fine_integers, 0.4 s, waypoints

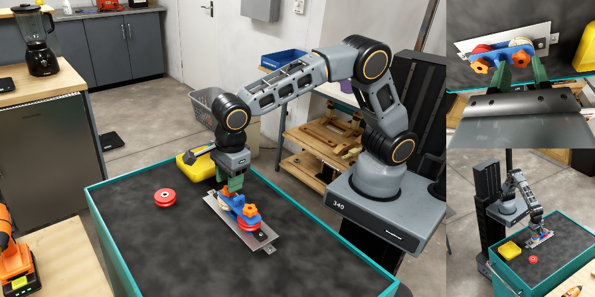R 523 -199 98, 1 0 -100, -17 -98 0, 40. Base. Camera 975 249 598, -59 -61 -54, -72 69 0
52265,-19875,9829,31258,-2733,92,4026,0,0,0

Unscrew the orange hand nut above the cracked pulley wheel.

52210,-19964,7237,31285,-2731,72,26,3,0,2
